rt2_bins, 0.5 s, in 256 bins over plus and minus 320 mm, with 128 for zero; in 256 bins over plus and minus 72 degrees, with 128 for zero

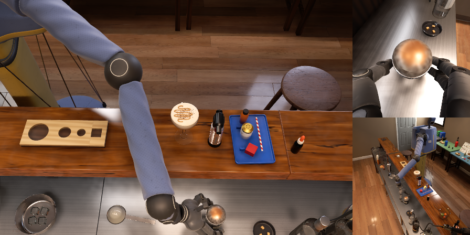R 697 -1017 58, 67 2 -74, 2 -100 0, 87, tips 0 -55 177, 15 54 178, -15 54 178. Base. Camera 489 -1340 1308, 10 53 -84, 98 -19 0

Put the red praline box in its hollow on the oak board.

0 128 128 135 128 128 128 108 128 128 128 128 128 128 128 128 128 128 128 128
